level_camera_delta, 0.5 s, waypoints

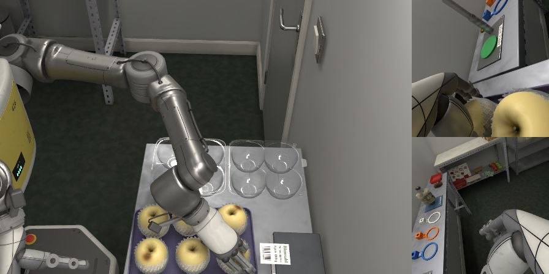R -232 751 359, 76 64 -12, -43 36 -83, 104, tips 9 -10 133, 25 112 135, 7 113 135, -11 113 131. L 61 978 573, 34 91 22, -64 5 77, 91, tips 10 3 134, 25 -105 136, 7 -104 135, -11 -43 71. Base. Camera 1023, 0 71 70, 100 0 0

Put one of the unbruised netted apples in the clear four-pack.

R500500500 L500499500500500500481t502490500i500511500m500511500r500500500 B500500500
